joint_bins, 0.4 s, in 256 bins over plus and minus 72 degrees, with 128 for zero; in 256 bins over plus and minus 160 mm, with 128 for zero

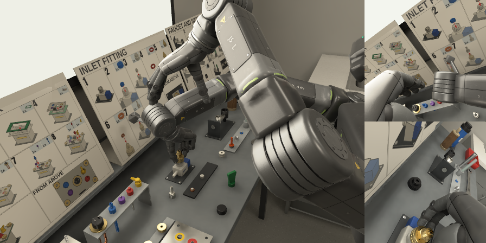R joints 117 -6 -119 48 -72 116 -30, 557 -70 71, 0 0 -100, -29 -96 0, 23, tips 17 28 124, 24 67 125, 7 66 126, -11 43 56, -22 42 51. L joints 139 20 -85 76 94 -98 56, 500 67 350, 0 0 -100, -100 0 0, 96, tips 15 12 123, 21 -106 124, 4 -106 125, -13 -107 122, -28 -104 102. Torso joints 221. Base. Camera 339 647 638, 23 -83 -51, -97 -23 -6

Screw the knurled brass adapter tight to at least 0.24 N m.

129 135 135 145 115 123 117 25 128 114 132 129 135 130 128 136 131 128 128 128 128 128 128 128 128 128 128 128 128 128 255 128 128 128 128 128 128 128 128 128 128 128 128 128 128 128 129 128 128 128
